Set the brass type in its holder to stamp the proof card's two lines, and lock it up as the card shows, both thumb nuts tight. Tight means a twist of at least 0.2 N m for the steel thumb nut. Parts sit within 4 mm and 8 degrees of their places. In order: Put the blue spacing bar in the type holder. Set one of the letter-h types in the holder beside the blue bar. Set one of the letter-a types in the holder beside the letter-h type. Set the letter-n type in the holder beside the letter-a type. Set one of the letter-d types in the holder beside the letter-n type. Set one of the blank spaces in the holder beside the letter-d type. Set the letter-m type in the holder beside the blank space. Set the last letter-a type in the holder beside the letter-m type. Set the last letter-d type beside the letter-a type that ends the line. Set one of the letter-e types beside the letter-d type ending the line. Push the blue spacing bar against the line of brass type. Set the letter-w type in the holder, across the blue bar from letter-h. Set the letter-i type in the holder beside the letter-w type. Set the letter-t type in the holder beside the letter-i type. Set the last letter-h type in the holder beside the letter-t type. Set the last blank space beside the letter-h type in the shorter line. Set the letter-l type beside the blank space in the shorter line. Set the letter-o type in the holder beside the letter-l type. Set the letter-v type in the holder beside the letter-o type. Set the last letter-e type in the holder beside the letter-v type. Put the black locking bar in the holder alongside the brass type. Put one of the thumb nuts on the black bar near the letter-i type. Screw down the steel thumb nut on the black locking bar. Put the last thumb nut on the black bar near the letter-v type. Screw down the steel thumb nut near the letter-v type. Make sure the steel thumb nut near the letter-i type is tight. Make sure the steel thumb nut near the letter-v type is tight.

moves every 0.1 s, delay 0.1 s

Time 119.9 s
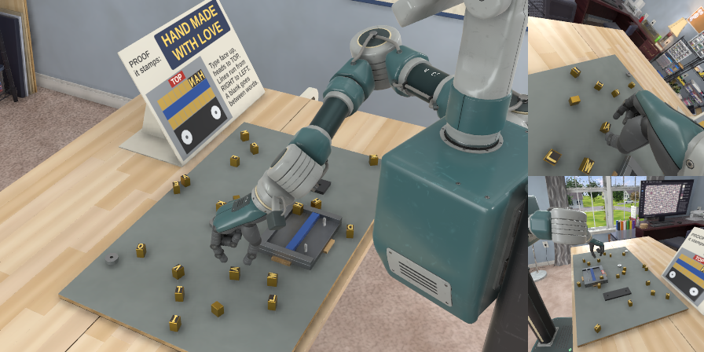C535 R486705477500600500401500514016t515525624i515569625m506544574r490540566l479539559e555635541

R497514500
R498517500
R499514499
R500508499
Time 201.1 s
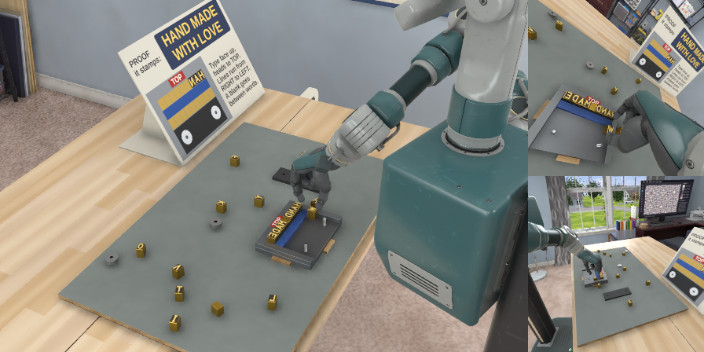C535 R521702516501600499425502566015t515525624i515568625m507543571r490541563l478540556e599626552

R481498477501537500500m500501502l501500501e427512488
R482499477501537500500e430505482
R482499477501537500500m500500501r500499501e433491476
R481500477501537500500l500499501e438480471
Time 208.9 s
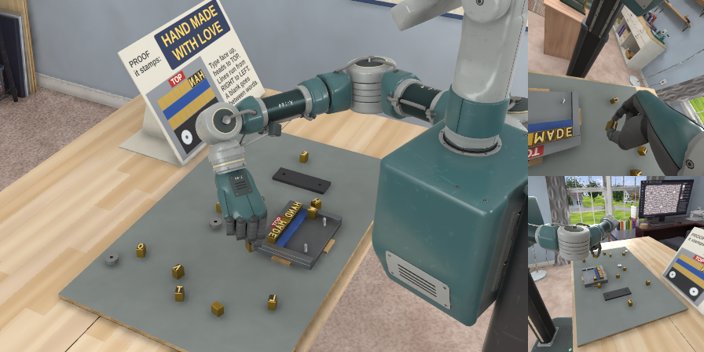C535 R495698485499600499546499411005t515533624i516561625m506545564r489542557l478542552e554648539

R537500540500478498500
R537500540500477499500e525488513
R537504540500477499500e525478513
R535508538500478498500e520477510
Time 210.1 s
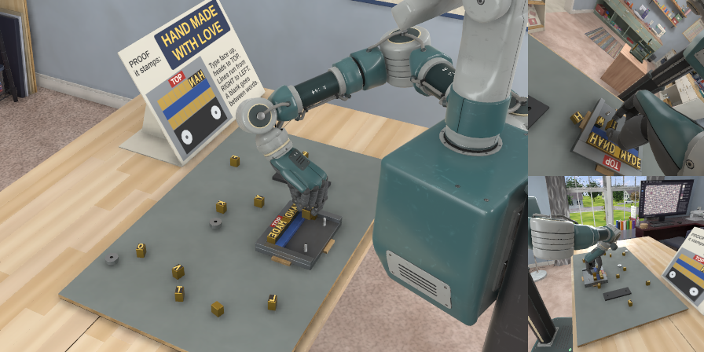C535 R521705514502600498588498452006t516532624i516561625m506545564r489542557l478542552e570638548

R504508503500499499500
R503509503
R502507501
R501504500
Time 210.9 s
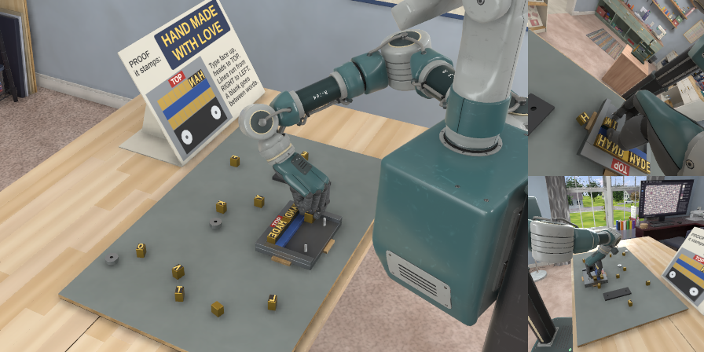C535 R522709516503600498588497453006t515532624i516561625m506545564r489542557l478542552e571639548

Rt500503499i500497499
Rt501500500i500499500
Rt500499500i500501500
Rt500498500i500502500
Rt500498500i500502500
hold
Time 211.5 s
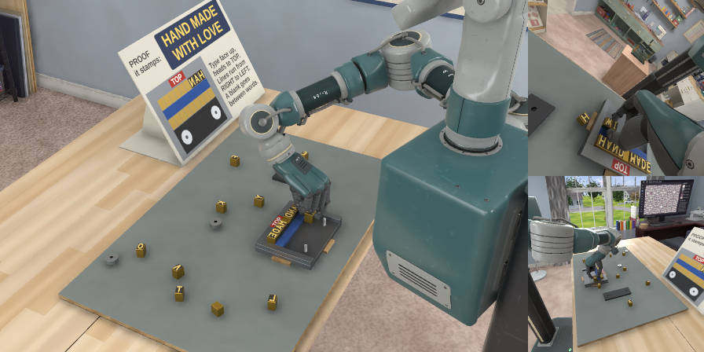C535 R522709516503600498588497453008t515531624i515563625m506545564r489542557l478542552e571639548

Rt501498500
hold
R500499498
R500497498
R500492499
R500487499
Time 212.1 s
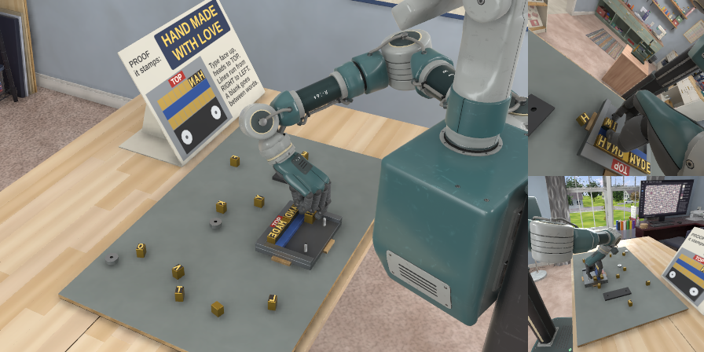C535 R523708516503600498588497453010t516530624i515564626m506545564r489542557l478542552e571639548

R496485495500496500500t500496501i500504500m500500502r500498503l500499502e492489498
R488485488500488500500i500505500m500497505r501497504l501497503e478481493
R478488479500478500500m500498505r500499506l500499503
R468493471500470500500m500500503
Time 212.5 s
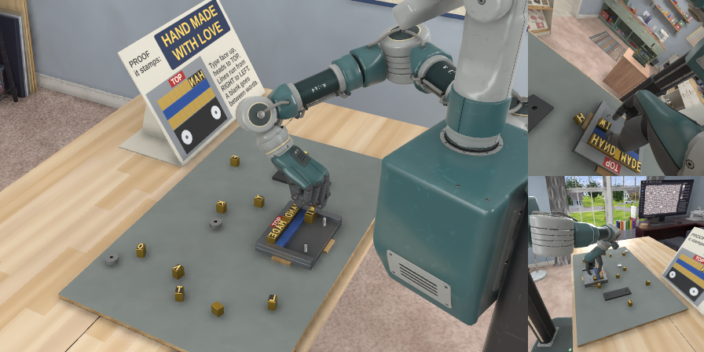C535 R521703514502600498591497459014t516527624i515567626m506544566r490540560l478540554e568635547

R463498466500466500500m500500502r500501503l500500502
R461498465501465500500m500500502r500500502e440469459
R461499466501465501500m500500502r500500502l501500502
R461498466501465501500m500500502r500500502
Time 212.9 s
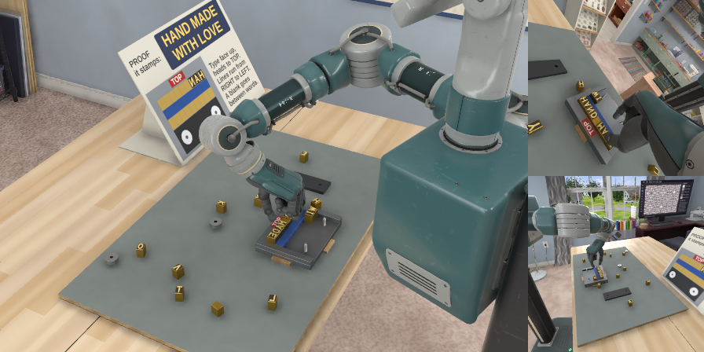C535 R507701502503600499600497503016t515525625i515569626m506543570r490540564l478540557e546629535

R462500465499464500500m500500502l500500502e465514465
R462500466500464501500m500500502e469527467
R462500466500465501500m500501502e473529468
R462500466500465501500l501499501
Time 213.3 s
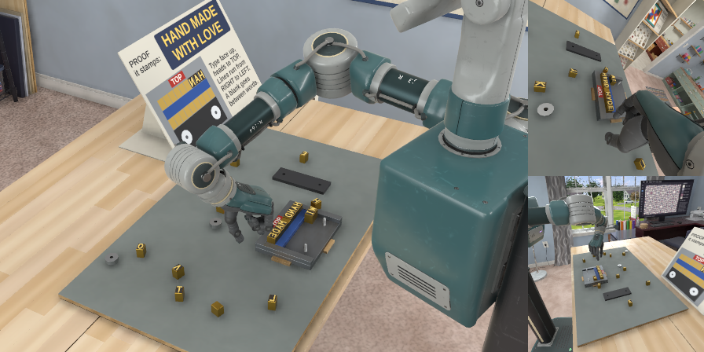C535 R491701489503600501586497551016t515525625i515569626m506543572r490540566l478540559e529630519

R462501466500465501500
R461499466500465502500
R461501466499465501500
R462502466499464501500
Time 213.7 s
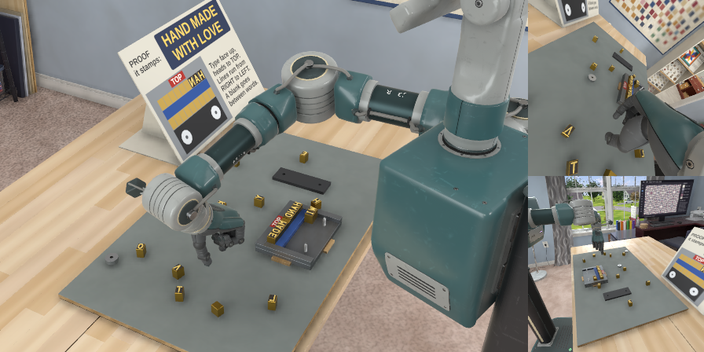C535 R475701475501600501551498586016t515525625i515569626m506544574r490540566l479539560e520632504

R468505472499468501500
R477509480500476501500
R488509490500485501500e503547503
R496506497
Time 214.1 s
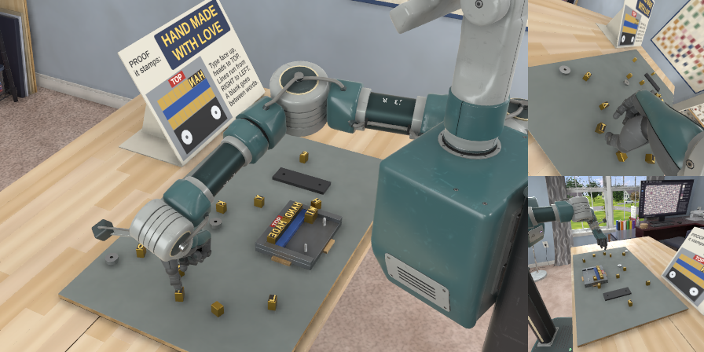C535 R462703464501600501513499599016t515525625i515569626m506544574r490540566l479539560e515632493

hold
hold
hold
hold
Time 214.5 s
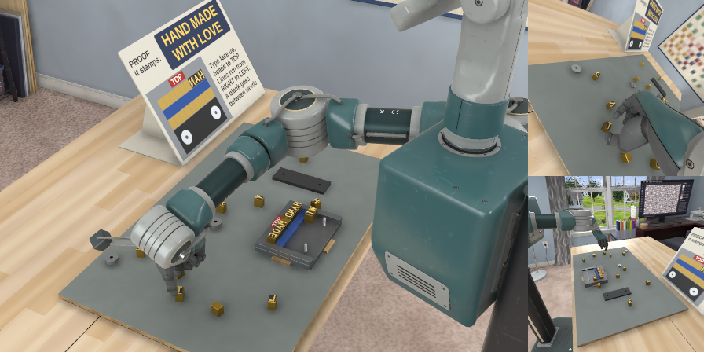C535 R460705462501600501504499600016t515525625i515569626m506544574r490540566l479539560e516642494

hold
hold
hold
R503508504e503512504
R504515507e506521507
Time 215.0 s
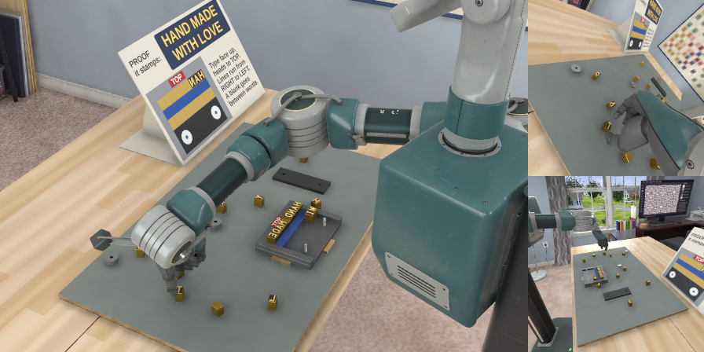C535 R460705462500600501504499600016t515525625i515569626m506544574r490540566l479539560e516642494

R504518506e506523505
R502514502e504517501
R502509499e502509500
R501503499
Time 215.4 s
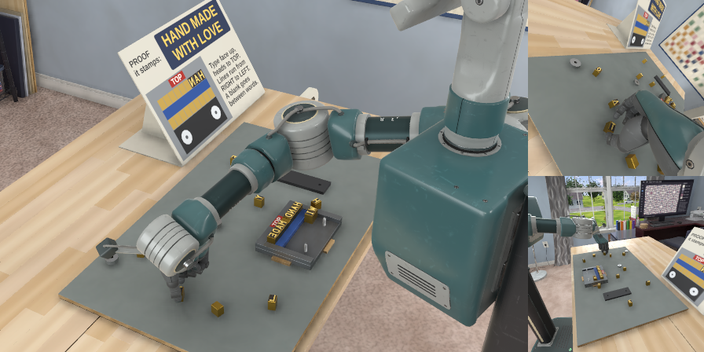C535 R461711465500600501504499600016t515525625i515569626m506544574r490540566l479539560e518650496

hold
Rt500504500i500497500
Rt500506500i500495500
Ri500495500
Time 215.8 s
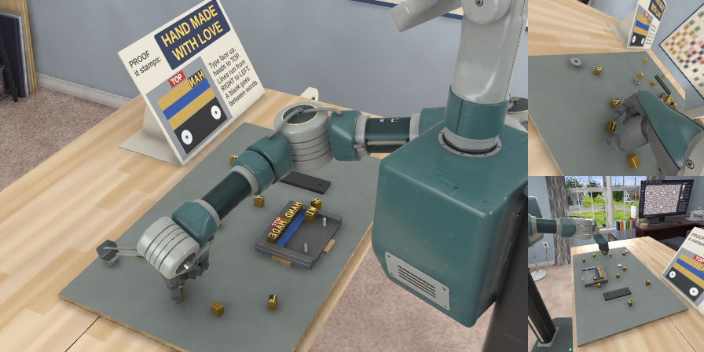C535 R461712464500600501504499600014t516527625i516568626m506544574r490540566l479539560e518651496

Rt500505500i500494500
Rt499501500i500494500
Rt500503499i500497499r500500499l500500499
Rt500507498i501494498m500500497r500500497l500500498
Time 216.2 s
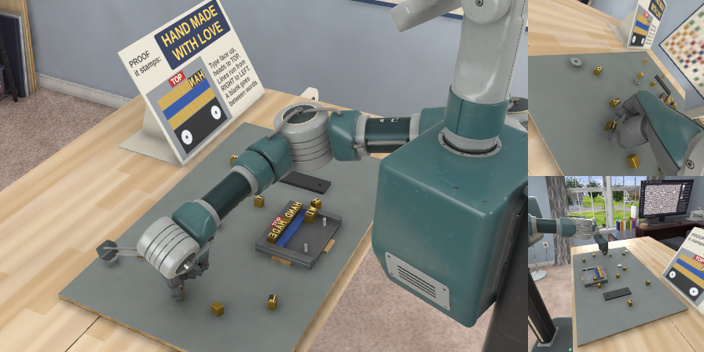C535 R461712464500600501504499600007t515531625i515562626m506544574r490540566l479539560e518651496

Ri501496498l501500497
Rt501509498i501494498m500500497r500500497
Rm500500497r500500497l501501497
Rm500500497r500500497
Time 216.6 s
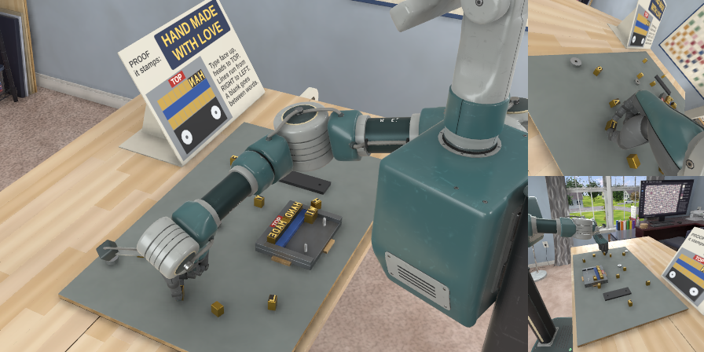C535 R461712464500600501504499600005t515532624i516562625m507544571r490540563l479539557e518651496

Ri501493498m500500497r500500497l500500498
Rm500500497r500500497l500500498
R501497500
R501487500m500500497r500501498l500501498
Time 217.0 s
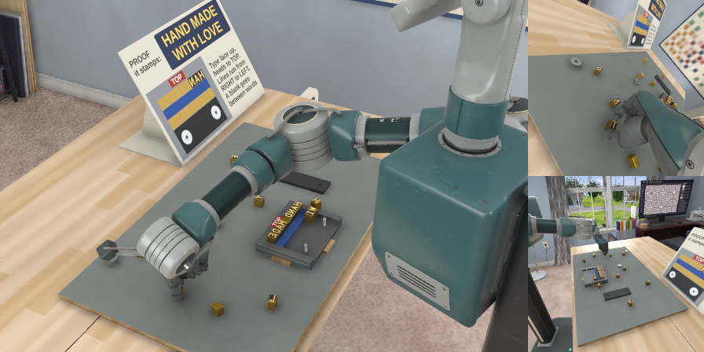C535 R461712464500600501504499600005t515533624i516562625m507544567r490540560l479539554e518651496

R503475501500499500500
R513469508500493500500
R525471518500486500500m500501499r500501499l500501499
R536481527501481500500
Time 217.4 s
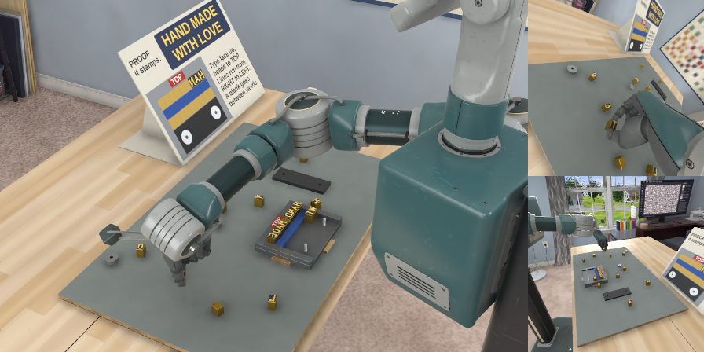C535 R464702466500600501498499600005t515533624i516562625m507544565r490541558l479540552e519646499

R542491531501479500500e531489553
R544497532501478499500e536487552
R544499532501479499500e540481550
R543499531501479499500e543481545
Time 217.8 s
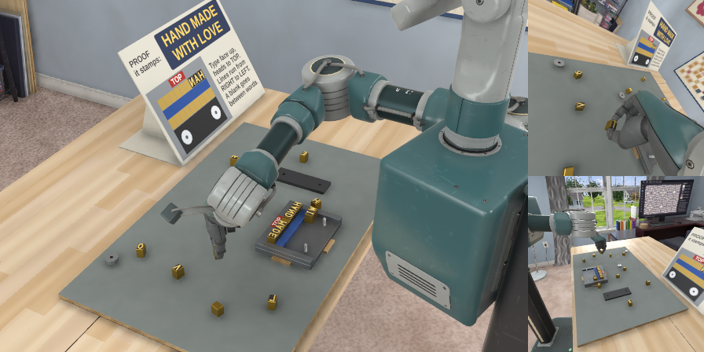C535 R480699479499600502468498595005t515533624i516562625m507545564r490541557l478541552e530640521

R543500531501479499500
R543500532501479500500
R543500532501479500500
R543500531501479500500
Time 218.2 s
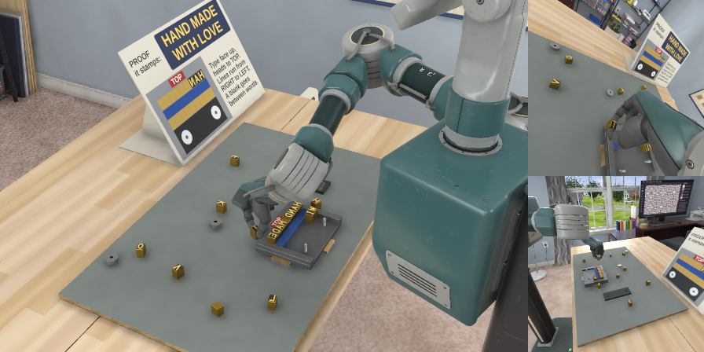C535 R498699493498600504442496581005t515533624i516562625m507545564r490541557l478541552e550633539

R542500531501479499500
R539503532501479500500
R534507531501480500500
R527513520501484500500
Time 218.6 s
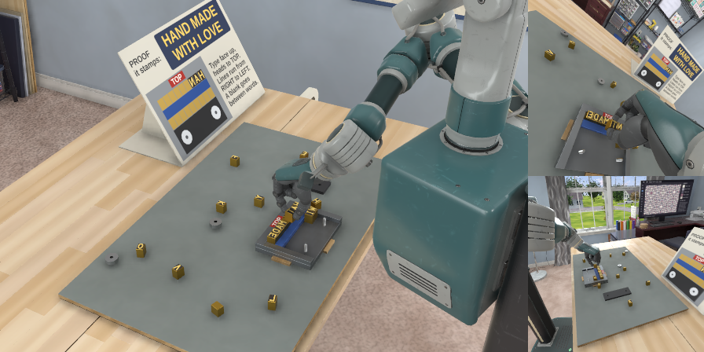C535 R514700507497600504420495560005t515533624i516562625m507545564r490541557l478541552e581628551

R520516508500489500500
R510512500500494500500
hold
hold
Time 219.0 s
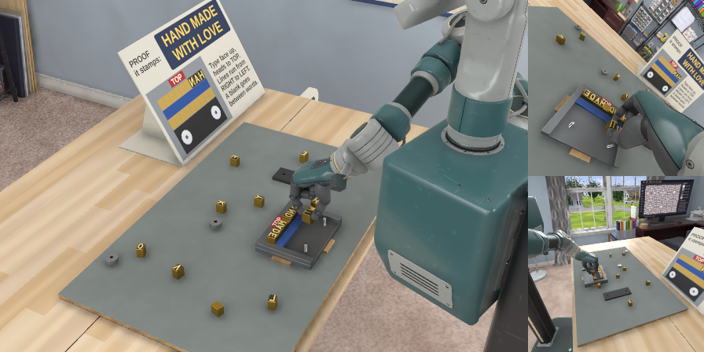C535 R521705511496600505413494548005t515533624i516562625m507545564r490541557l478541552e601630552

hold
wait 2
R500499498
R499499498
hold
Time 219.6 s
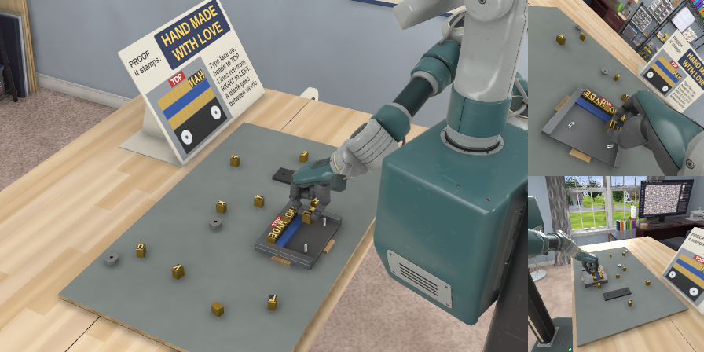C535 R521705511496600504413494548005t515533624i516562625m507545564r490541557l478541552e601630552

hold
hold
R500505500
R500509502499500500500
R501510503
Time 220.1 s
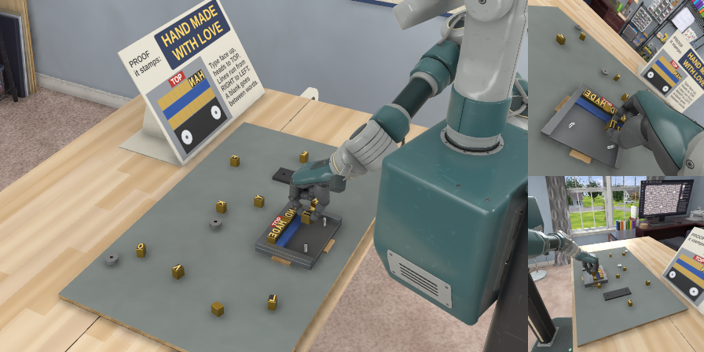C535 R521706511496600504413494548005t515533624i516562625m507545564r490541557l478541552e601631552

R501507502
R501504501
R500502501
hold
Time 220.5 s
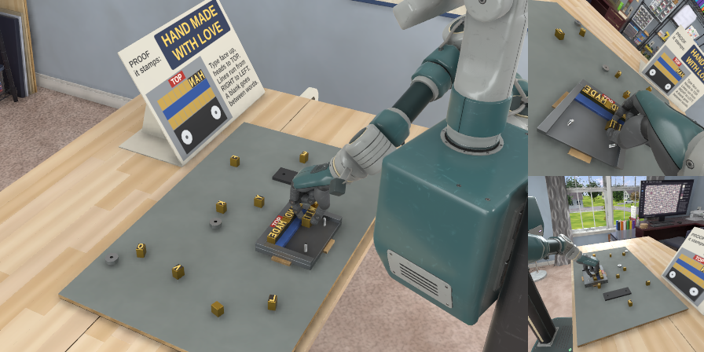C535 R521709512496600503413495548005t515533624i516562625m507545564r490541557l478541552e602633552

hold
hold
Rt501504499i500497499
Rt500499500i500499500
Ri500501500
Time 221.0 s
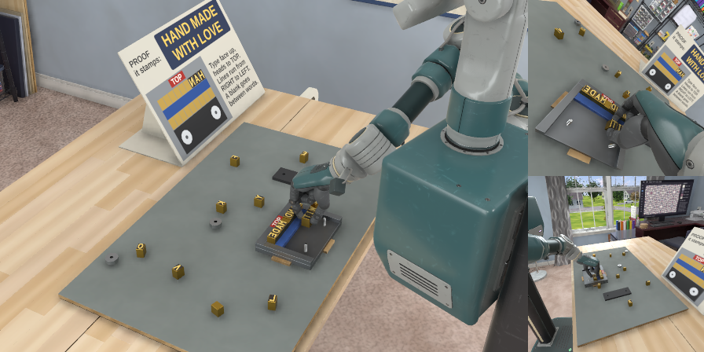C535 R521709513496600503413495548005t516533624i516562625m507545564r490541557l478541552e602633552

Rt500498500i500502500
Rt500498500i500502500
Ri500502500
Rt500498500i500501500m500500502r500500502l500499501
Rt500498500r500500503
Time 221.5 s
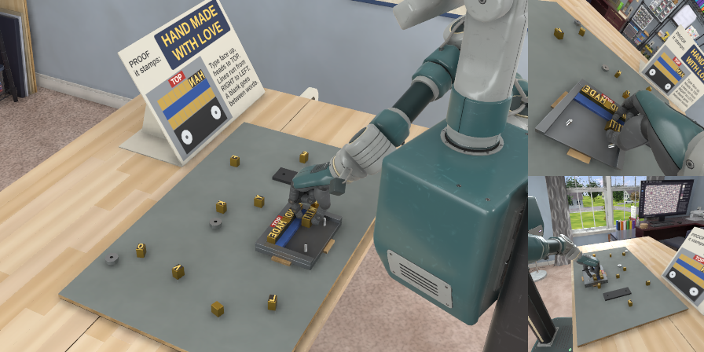C535 R521709513496600503413495548010t515530625i516565625m507545564r490541557l478541552e602633552

R500498498m500498505r500499503l500498505
R501497498m500499504
R501493498r500500502
R500488498i499500500m500500502r500500502l501500502
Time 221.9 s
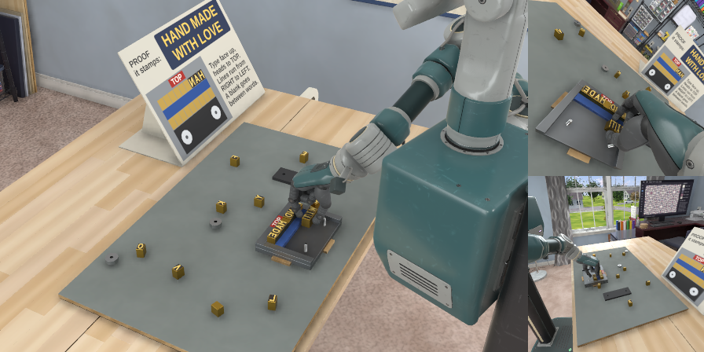C535 R521708512496600503413495548011t515528625i516565625m507543569r490541561l478539556e603632552

R501484503500503500500t500499500i499502500m499500502l501500502
R504484512499508499500r500500502
R508488524498515498500m500500502r500500502l500500502
R511494535498520498500t500499500m500500502
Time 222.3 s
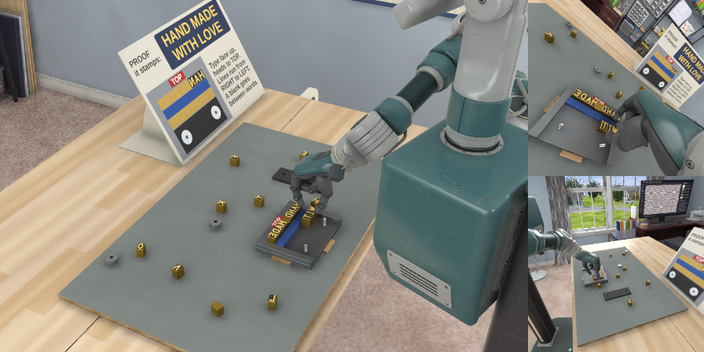C535 R522702516497600503416496555013t515527625i515567625m506543571r490541563l479539558e605629551

R511502535498521498500m500500502r499500502
R508509526499517498500m500500502e506501499
R504510513500510499500m500500502
hold
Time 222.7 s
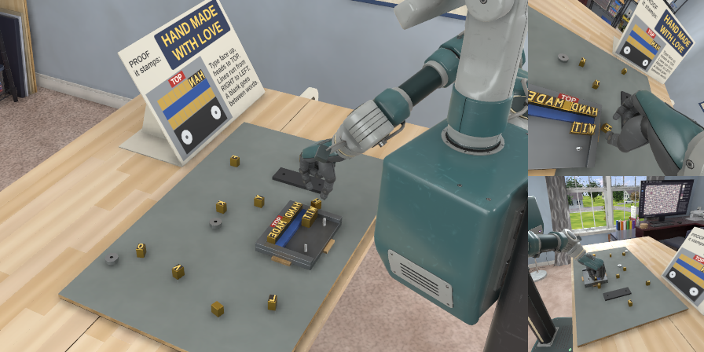C535 R526704529500600500433500574013t515527625i515567625m506543573r490541565l478539560e611629551

R501501499500501500500
hold
hold
R499507500
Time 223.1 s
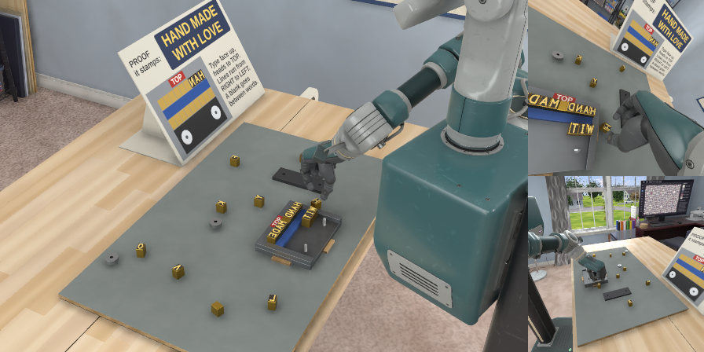C535 R527704529500600500435500576013t515527625i515567625m506543574r490541565l478539560e611629551

R498515501
R499518501
R500514500
R501508498
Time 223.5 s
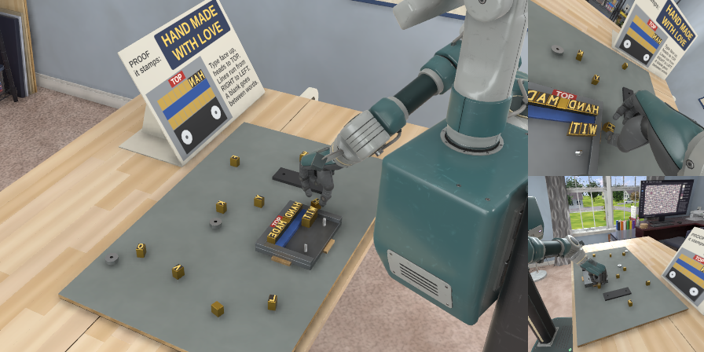C535 R526710530500600500435500576013t515527625i515567625m506543574r490541565l478539560e610631551

R500503498
hold
Rt500503500i500497500
Rt500506500i501492500
Ri500495500
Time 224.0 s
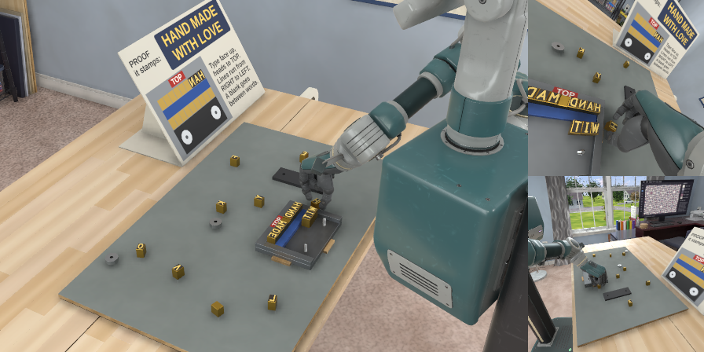C535 R526711530500600500435500576013t515527625i515567625m506543574r490541565l478539560e609632551

Rt500505500i501495500
Rt500505500i500496500
Rt500503499i500496499m500500499
Rt500507498i501492498m500500497r500500497l501500497
